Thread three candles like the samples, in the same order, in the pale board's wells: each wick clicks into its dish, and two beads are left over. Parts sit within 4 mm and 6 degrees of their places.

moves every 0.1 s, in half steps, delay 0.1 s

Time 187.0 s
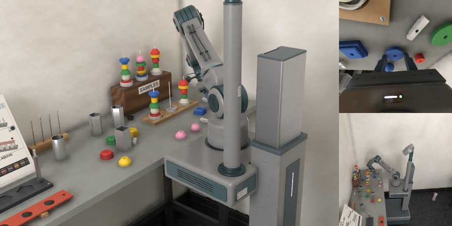C522 R543689730537591480547500588048e511578675

R500496500500500500490
R500480500500500500490
R500460500
R499432498
R496412498
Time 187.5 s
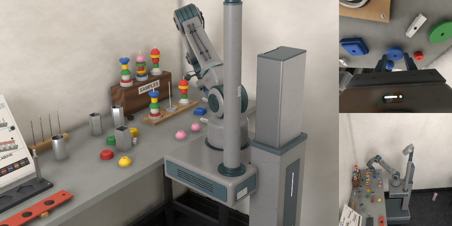C522 R542685730537591480547500588048e511575674

R487400498500498500500
R475398496
R457406493499496498500
R439416491499496498500
R421436488500494500500
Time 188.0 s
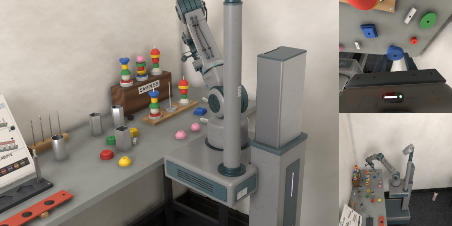C522 R539662730538591481546500589048e513564663

R410452488500492500500
R401468486500492500500
R397480486500492500500
R394486485498492501500
R394490485498490501500
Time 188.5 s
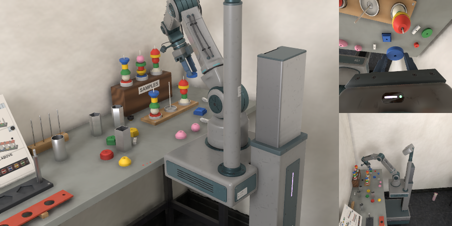C522 R517648726539591484540499592048e507561655

R397490486500490500500
R401490486500492500500
R419492487500494500500
R439496491500496500500e469514495
R459496494
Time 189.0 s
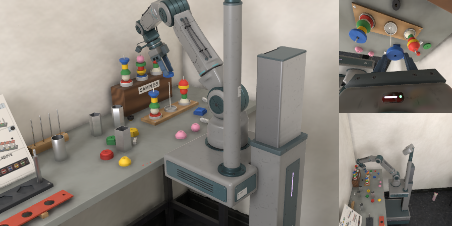C522 R488645722540590487532500595048e498564653

R473496497500498500500
R487500498
R493500500
hold
hold
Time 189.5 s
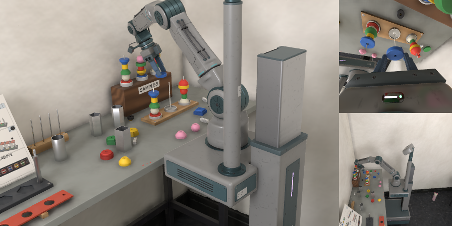C522 R482645722541590487531500595048e494566653

R500500500
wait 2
R512502497
R525504492
R535506489
R537508488
R530510492
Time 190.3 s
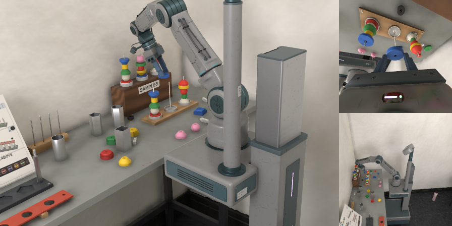C522 R485646720541590487530500595048e496564651

R520512495
R510514497
R504518500
R502520499
R500524500
